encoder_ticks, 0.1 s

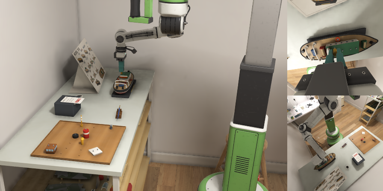R joints 82 75 -103 99 73 -80 7, 753 -326 978, 0 0 -100, 23 -97 0, 13. Torso joints 575. Base. Camera -149 1606 1692, 33 -86 -39, -93 -37 2
2980,2896,877,3179,2874,1134,2130,13,575,0,0,2048

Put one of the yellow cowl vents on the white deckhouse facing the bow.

2979,2891,873,3173,2869,1138,2128,11,575,0,0,2048
